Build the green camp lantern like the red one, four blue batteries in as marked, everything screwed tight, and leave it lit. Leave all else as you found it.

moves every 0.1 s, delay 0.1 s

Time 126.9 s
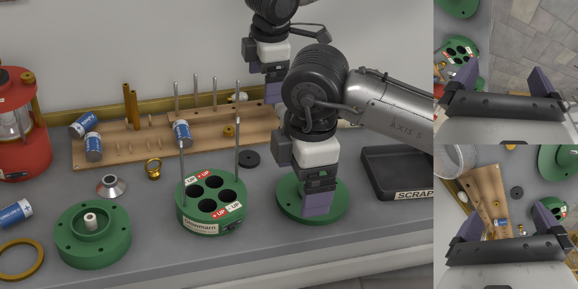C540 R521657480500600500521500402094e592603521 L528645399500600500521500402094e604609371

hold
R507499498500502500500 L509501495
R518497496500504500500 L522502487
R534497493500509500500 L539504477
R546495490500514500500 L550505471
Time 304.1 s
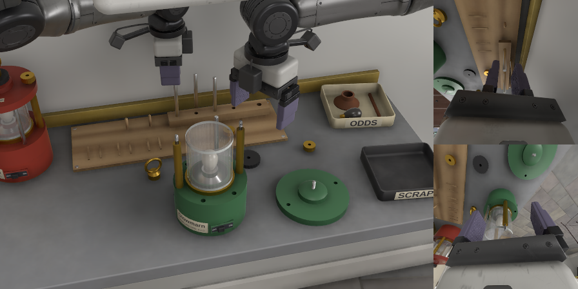C540 R522650450499600499570500428087e604587464 L474666500500600500496500600026e419596444

R554520526500517499500
R553521527501517499500
R552520527501515500500
R550519525500513500500
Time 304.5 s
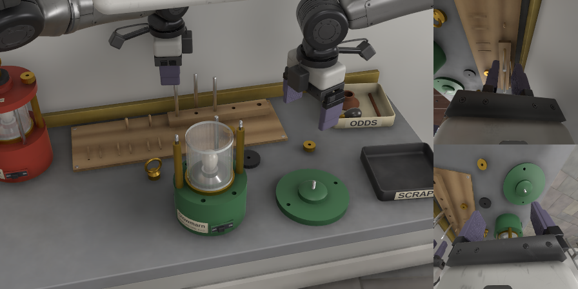C540 R545659461500600500549500413087e621577459 L474666500500600500496500600026e419596444

R541515521500510500500
R529511515500506500500
R515506507500503500500
hold
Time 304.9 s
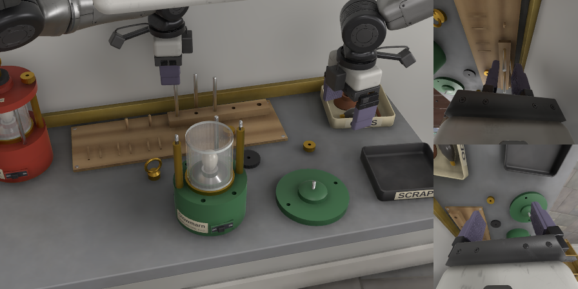C540 R561664469500600500538500408087e627571457 L474666500500600500496500600026e419596444

R500500500
hold
L501502500
L501509500
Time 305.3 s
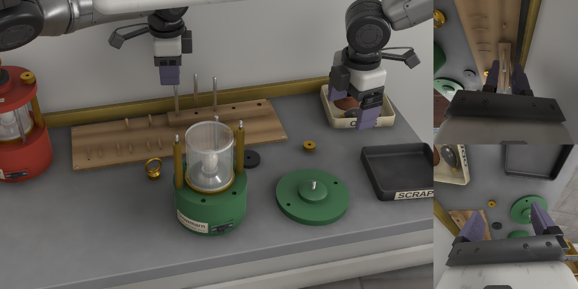C540 R561665469500600500538500407087e627571456 L474666500500600500496500600026e419596444

L500517499
L500519499
L500517500
L500510500
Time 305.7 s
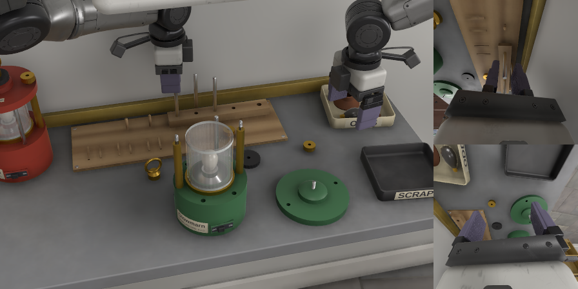C540 R561665469500600500538500407087e627571457 L474672500500600500496500600026e422598443

hold
hold
L500500500500499500481
L500500500
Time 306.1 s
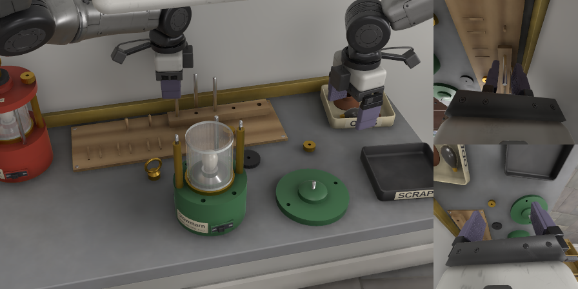C540 R561665469500600500538500407087e627571456 L474674500500600500496500600026e423598443

hold
hold
hold
hold
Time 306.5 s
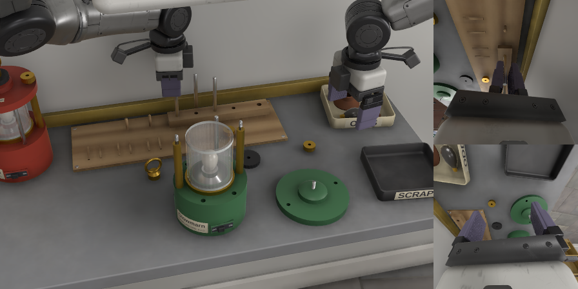C540 R561665469500600500538500407087e627571456 L474674500500600500496500600007e423598443

L500500500500500500497
hold
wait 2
L500487500
L500473499500501500500
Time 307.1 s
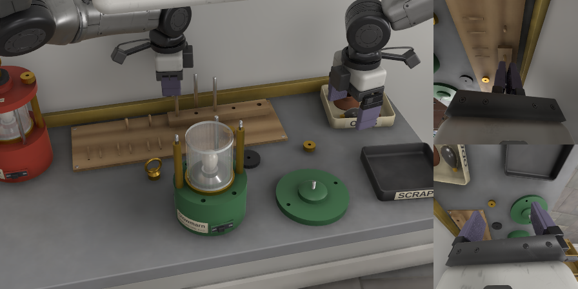C540 R561665469500600500538500407087e627571457 L474674500500600500496500600006e422598443

L501460491500506500500
L503454479500511500500
L506455466500516500500
L508458457500519500500
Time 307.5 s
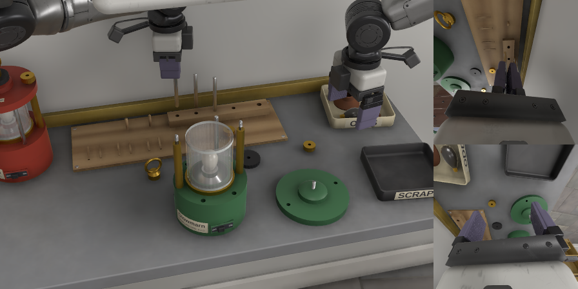C540 R561665469500600500538500407087e627571456 L475656494500600501506499600007e412595441

L508461451499521500500
L508462449499522500500
L509463448500523500500
L510464448500523500500
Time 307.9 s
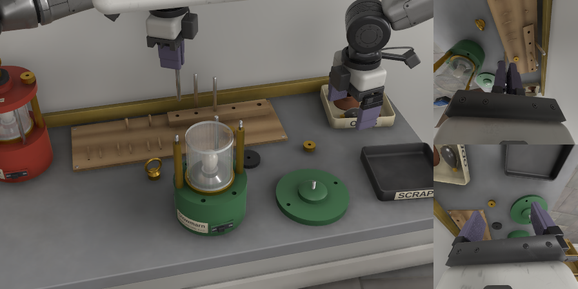C540 R561665469500600500538500407087e627571457 L478640473500600501536499593007e403593438

L509466446499521500500
L509472448499519500500
L507497459499514500500
L505524473499509500500
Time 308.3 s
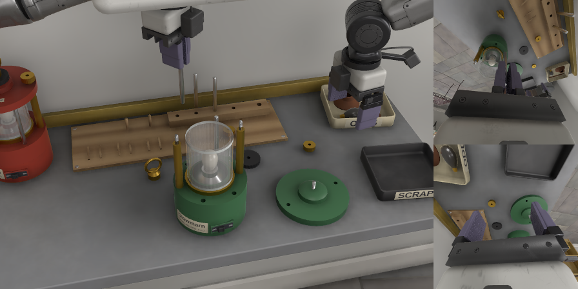C540 R561665469500600500538500407087e627571457 L481627452501600501562499579007e401593436

L502540487
L501544496500502500500
L500542500
L500536500
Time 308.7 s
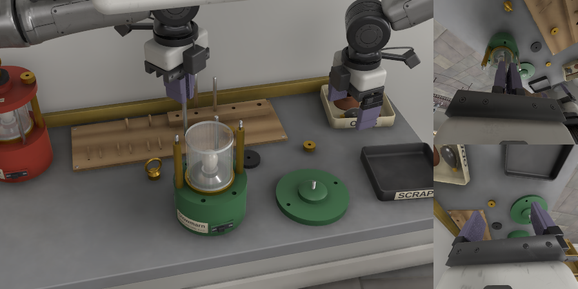C540 R561665469500600500538500407087e627571456 L482644447500600500566499575007e402596431

L500526500
L500515500
L500507500
L500502500
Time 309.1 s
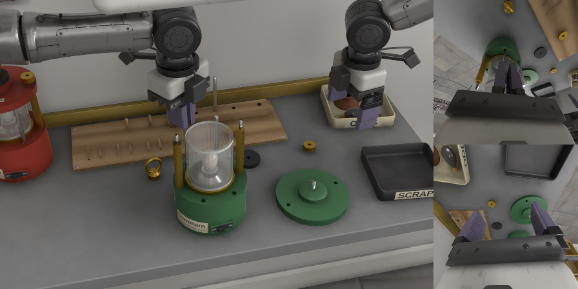C540 R561665469500600500538500407087e627571456 L482653447501600500566499575007e402598429

hold
hold
L500503500
L500506499
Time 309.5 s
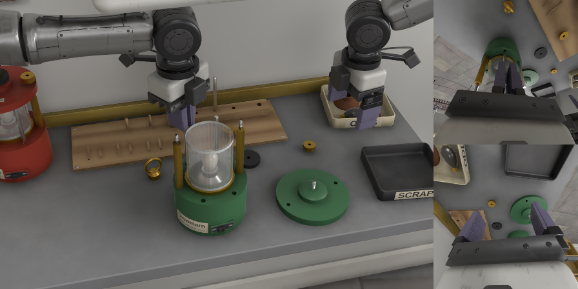C540 R561665469500600500538500407087e627571456 L482654447501600501566499575007e403598429

L500507499
L500506500
L500504500
L500502500
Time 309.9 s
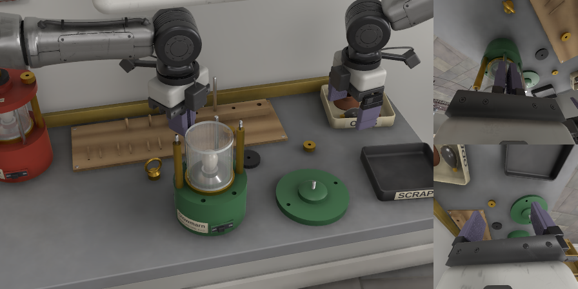C540 R561665469500600500538500407087e627571456 L482656447501600501566499575007e403598428

hold
hold
L500502500
L500505500
hold
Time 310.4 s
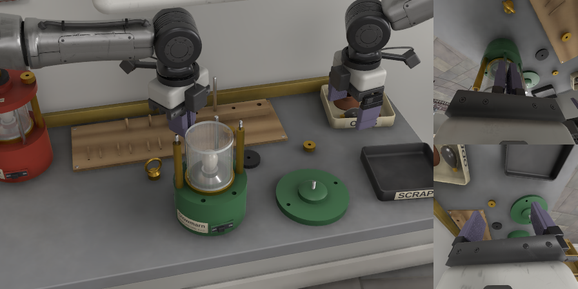C540 R561665469500600500538500407087e627571456 L482657447501600500566499575007e403598428

hold
hold
L500500500500500500509
hold
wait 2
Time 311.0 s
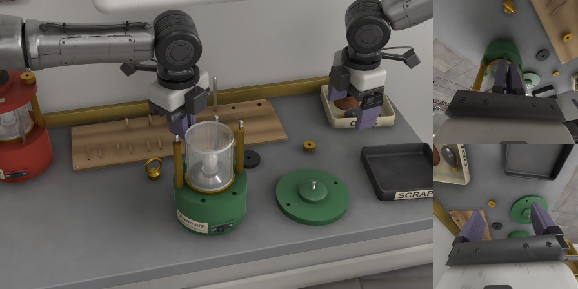C540 R561665469500600500538500407087e627571456 L482658447501600500566499575009e403598428

hold
hold
hold
hold
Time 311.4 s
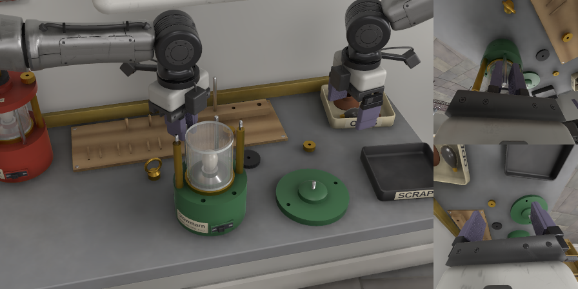C540 R561665469500600500538500407087e627571456 L482658447501600500566499575016e403598428

hold
hold
hold
L500487500
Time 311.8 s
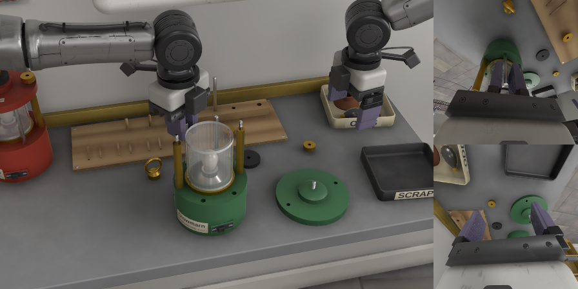C540 R561665469500600500538500407087e627571456 L482658447501600500566499575016e403598428

L500474502500498500510
L500466512501490499500
L501467524502480498500
L502481539503469497500
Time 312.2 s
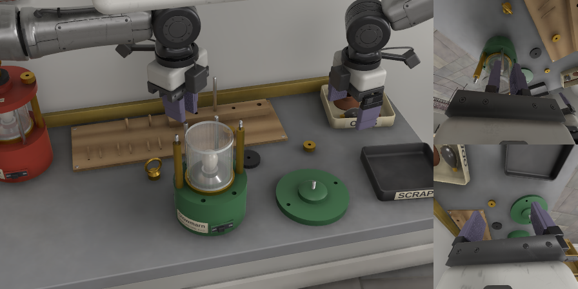C540 R561665469500600500538500407087e627571456 L482645452502600502554497584026e402597430

L503498550504461496500
L502507553504457495500
L502508550504456494500
L502509549504455493500
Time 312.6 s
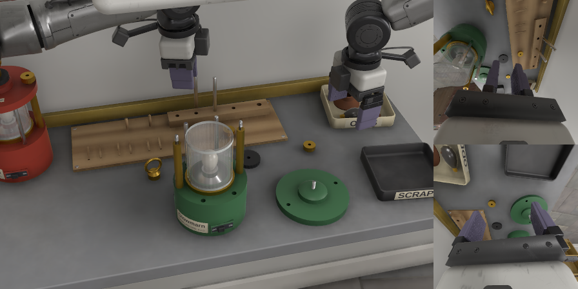C540 R561665469500600500538500407087e627571456 L483646473506599510497491600026e409600429

L503509548503456492500
L502510549503456491500
L502513550503456490500
L502522549502458489500
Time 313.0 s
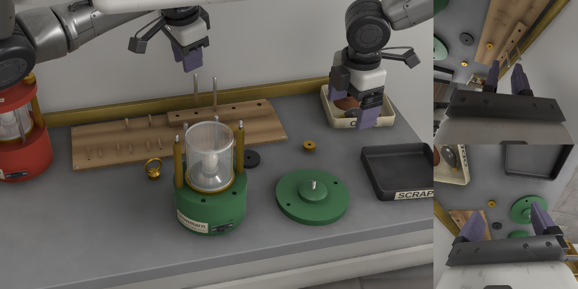C540 R561665469500600500538500407087e627571456 L484650494509598518436492577026e421604429

L502530544501462490500
L501533527501475493500
L501530509501489497500
L500520500501497499500
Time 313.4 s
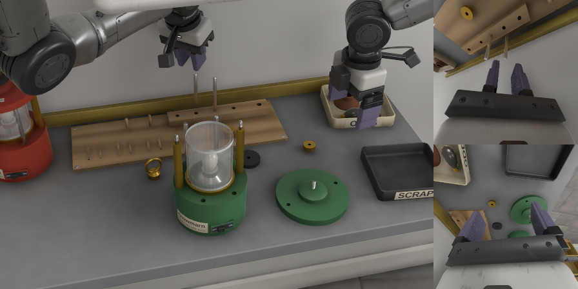C540 R561665469500600500538500407087e627571456 L485663506512597523412500547026e432606430

hold
hold
hold
hold
hold
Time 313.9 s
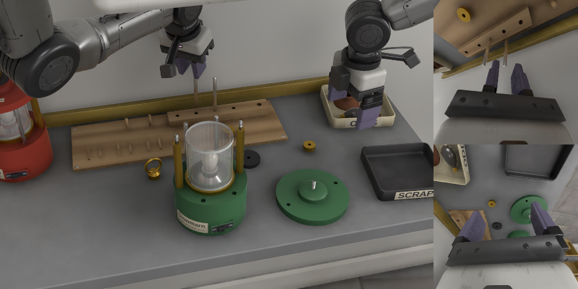C540 R561665469500600500538500407087e627571456 L485665506512596523412500547026e432607430

L500511500
L500522499
L501526499500499500500
L501521500
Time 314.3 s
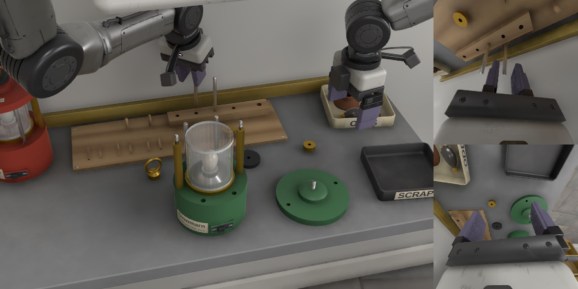C540 R561665469500600500538500407087e627571456 L485672506512597523411500546026e434607430

L500513500
hold
hold
L500499500500500500481
hold
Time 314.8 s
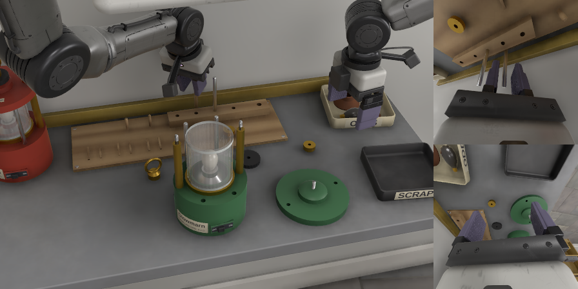C540 R561665469500600500538500407087e627571456 L485675506512596523411500546026e436607430

L500500500
hold
hold
hold
L500500500500500500497
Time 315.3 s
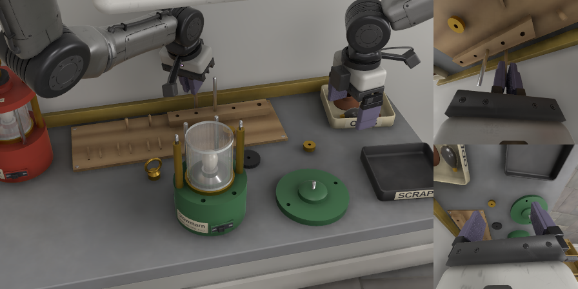C540 R561665469500600500538500407087e627571456 L485675506512596523411500546007e436607430

hold
hold
hold
L500488500e493498502
L501474499e489499500
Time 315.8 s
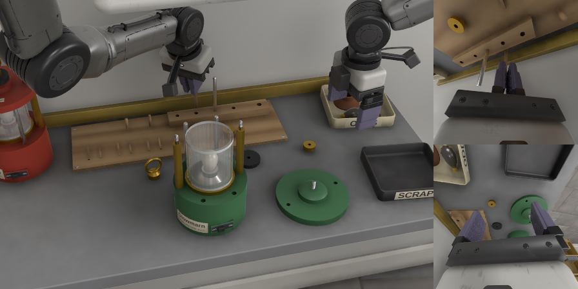C540 R561665469500600500538500407087e627571456 L485673505512596523411500546006e435607430

L505460494500499500500
L512453485500498500500
L519451476500497500500
L522453468499497500500
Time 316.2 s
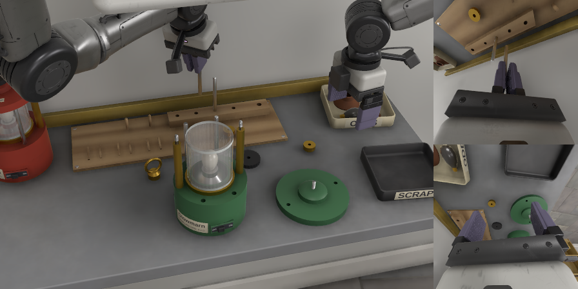C540 R561665469500600500538500407087e627571456 L490655500511596524410500544006e431608427

L523457461499496500500
L521460456500496501500
L519464451500495501500
L516468448500495500500
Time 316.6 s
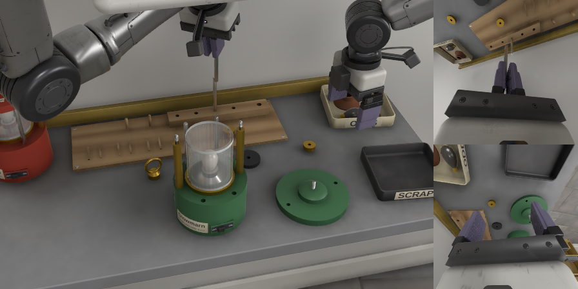C540 R561665469500600500538500407087e627571457 L498637482509596525408499538006e434611418

L512473445500495500500e505507472
L508476442500495500500e502506469
L503480440499495500500
L499484439499496500500
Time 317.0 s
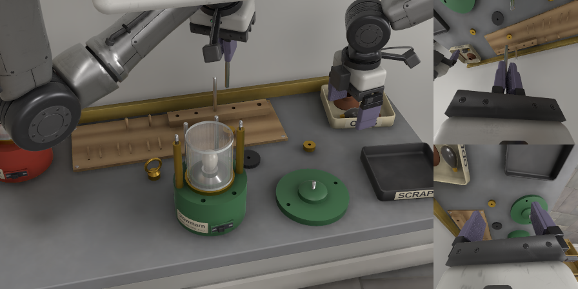C540 R561665469500600500538500407087e627571457 L502626458508596525405499532006e435614404

L494489438500496500500
L488493438500496500500
L482500440500496501500e474494454
L478509445500496501500e465489456
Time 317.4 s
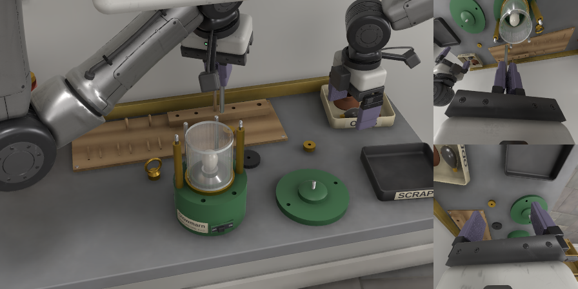C540 R561665469500600500538500407087e627571457 L497623432506596526404499526006e428613385

L481525461e464487464
L487539477499498500500e470489476
L494545491
L498545498
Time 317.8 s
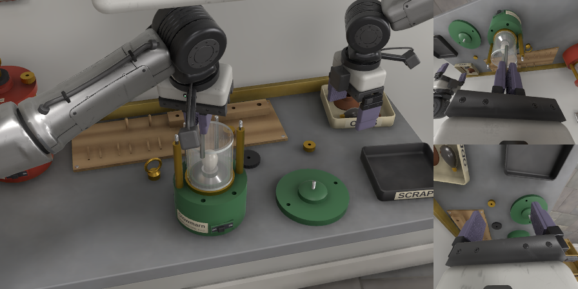C540 R561665469500600500538500407087e627571456 L491637420505597526403499523006e416608374

L500541500
L500536500
L500526500
L500516500
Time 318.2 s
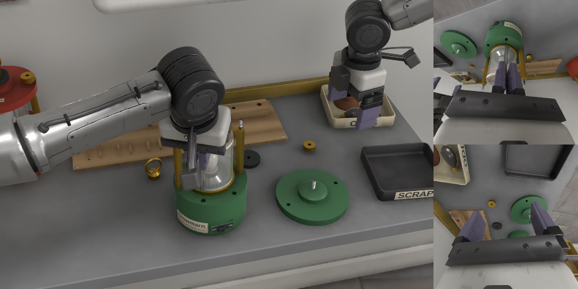C540 R561665469500600500538500407087e627571456 L491653420505597526403499523006e414608374

Le497500503
hold
L500500500
hold
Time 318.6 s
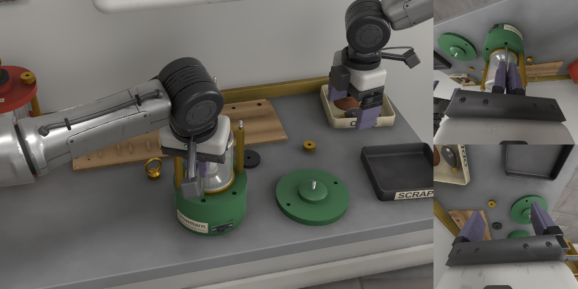C540 R561665469500600500538500407087e627571456 L491654420505597526403499523006e414608374

hold
L500503500
L501506500
L501507500
L501506500
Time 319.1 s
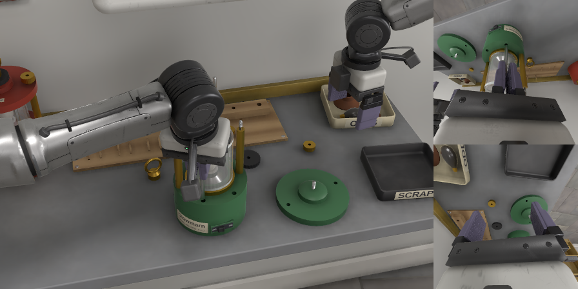C540 R561665469500600500538500407087e627571456 L491656420505597526403499523006e414608374

L500504500
hold
hold
hold
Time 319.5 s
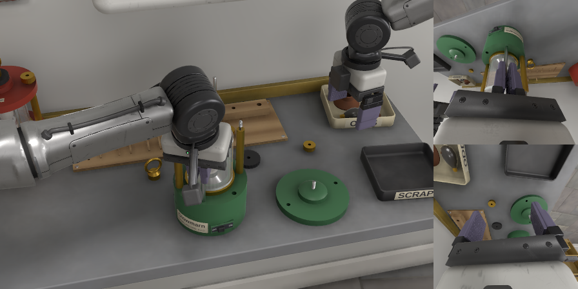C540 R561665469500600500538500407087e627571456 L491658420505597526403499523006e414608374

L500503500
L500505500
L500504500
hold
hold
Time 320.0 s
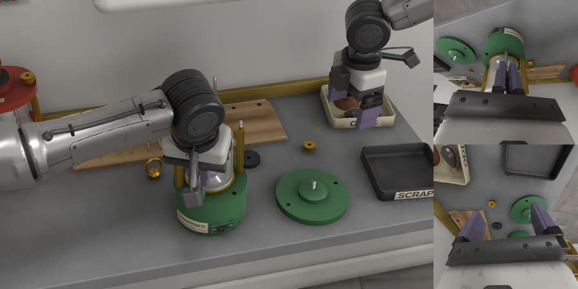C540 R561665469500600500538500407087e627571456 L491659420505597526403499523006e415608374

hold
L500500500500500500510
hold
hold
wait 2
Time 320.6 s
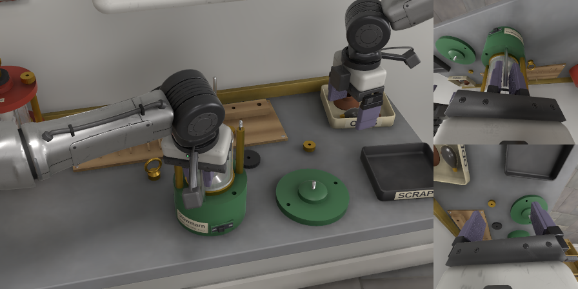C540 R561665469500600500538500407087e627571456 L491659420505597526403499523016e415608374

hold
hold
hold
hold
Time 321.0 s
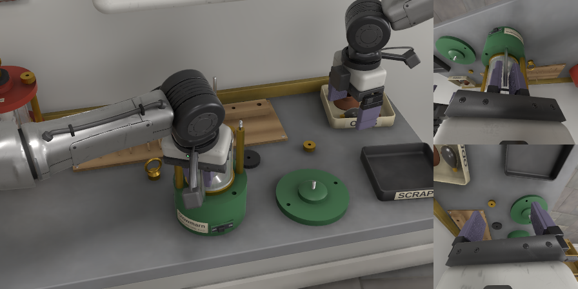C540 R561665469500600500538500407087e627571456 L491659420505597526403499523016e415608374

hold
R487498507500504500460e492505507 L497492488
R473496514500509500460e483512512 L492486476500501500500
R457495521500516500460e474519515 L476485471498507502500
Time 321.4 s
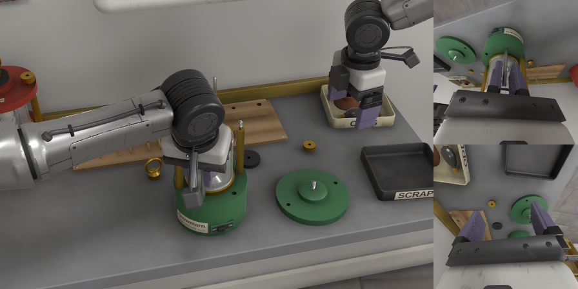C540 R558664471500600500534500406087e624573459 L491657417505597525403499523016e412606371

R450494525500521500460e466524516 L461490476497514505500
R445492529500525500460 L448499489496519506500
R445492529500527500460 L443507501495522506500
R445492529500529500500 L441511509494525506500e447471527
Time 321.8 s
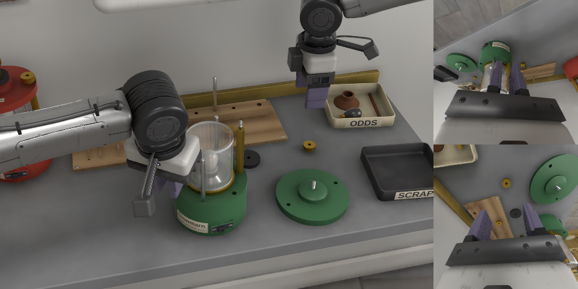C540 R537661482500600500502500400052e608584466 L473654409504598520410494544016e392597373

R446492529500529500500 L441513511493526505500
R446492529501528500500 L441513511492526505500
R446493528501527500500 L441513510493526504500
R448500526500524500500 L442513509494524503500
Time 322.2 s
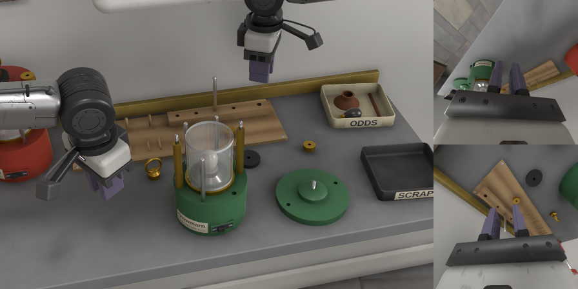C540 R514658495500600500461500408026e587592471 L448660414502600509434494575016e374583384

R454509524500520500500 L444512509494521502500
R471519515500513500500 L455509507495516502500
R490523506501506500500 L469506504497510501500
R502517499 L485503501499505500500
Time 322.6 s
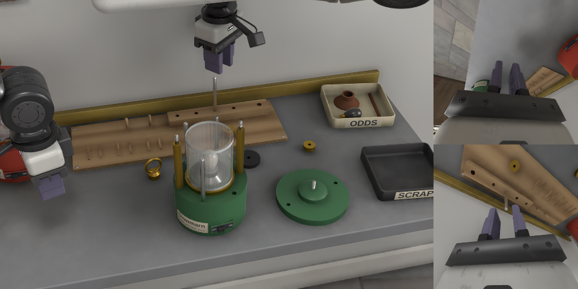C540 R497663503500600500439500421026e570596472 L426664417500600501457499590016e365572388

R503507499
L500500501
hold
hold
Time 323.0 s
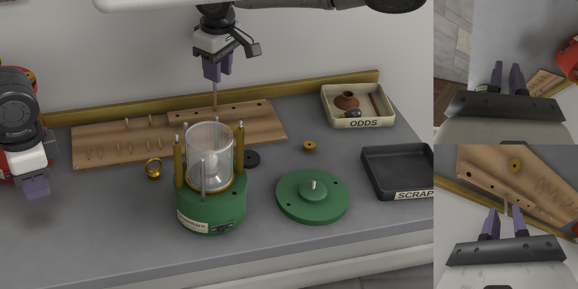C540 R498666503500600500439500421026e570597471 L424665418500600501459499591016e364571388

hold
R500509500
R500518501
R500520500
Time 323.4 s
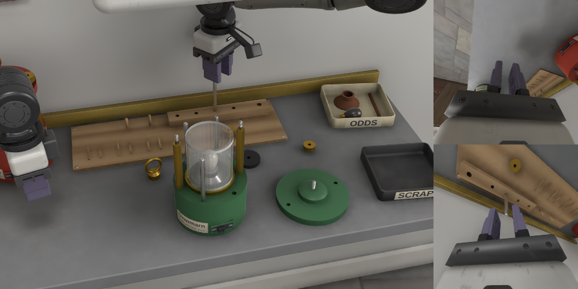C540 R498668503500600501439500421026e569597470 L424665418500600501459499591016e364571388

R499516500
R500510500
hold
hold
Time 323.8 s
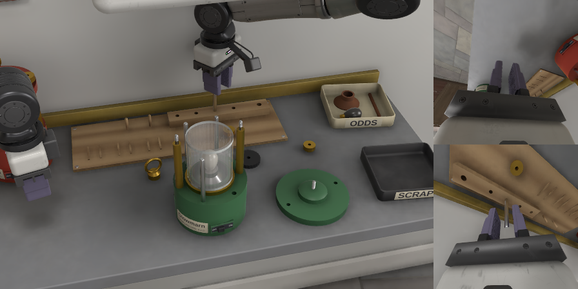C540 R498674503500600500439500421026e567598469 L424665418500600501459499591016e364571388

R500500499499500500480
hold
R500500500500500500500
hold
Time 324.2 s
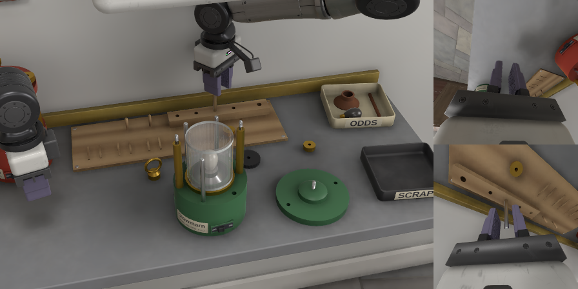C540 R498674503500600500439500421022e567598469 L424665418500600501459499591016e364571388

hold
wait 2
R500500500500500500497
hold
hold
